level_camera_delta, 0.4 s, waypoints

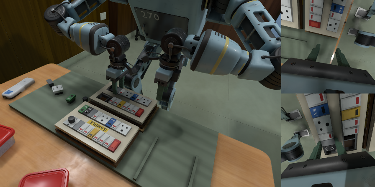R -64 448 584, 0 100 0, -47 0 -88, 42. L 120 375 481, 0 100 0, 47 0 88, 52. Base. Camera 519, 6 62 78, 100 -9 0

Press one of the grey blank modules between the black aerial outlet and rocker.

R500502500500500500515 L499501499500500501500 B500500500
